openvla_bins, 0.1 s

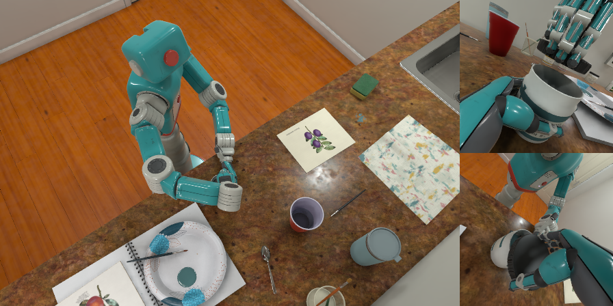R -23 105 976, 0 44 90, -16 -89 43, 63, tips 10 -8 81, 15 69 82, 3 69 83, -8 68 80, -18 64 70. L -27 115 1049, -53 83 -19, -84 -48 24, 63, tips 10 7 81, 14 -69 82, 4 -67 84, -8 -69 81, -19 -69 67. Camera 1028, 0 -44 -90

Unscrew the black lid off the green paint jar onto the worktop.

129 133 126 129 139 152 211 128 128 128 128 128 128 128 128 128 128 128 128 128 128 128 128 128 128 128 128 128 206 128 128 128 128 128 128 128 128 128 128 128 128 128 128 128
